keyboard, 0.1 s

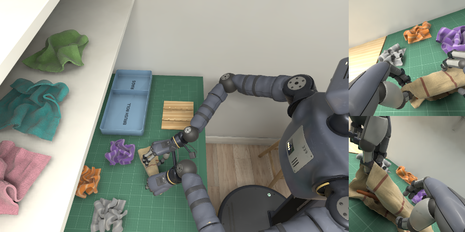R -96 1016 543, -44 87 -23, -84 -49 -23, 49, tips 15 16 125, 23 79 125, 6 80 125, -10 40 66, -21 39 59. L -75 985 430, -8 97 23, 95 1 30, 3, tips 16 -40 123, 23 -59 125, 7 -57 124, -10 -43 56, -22 -41 51. Base. Camera 1840, 0 78 63, 100 0 0

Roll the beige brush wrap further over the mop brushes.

R> a1 f2 i1 l2 x8 thumb 0 2 0 index 0 -2 0 middle 0 -2 0 ring 1 0 -1 L> x3
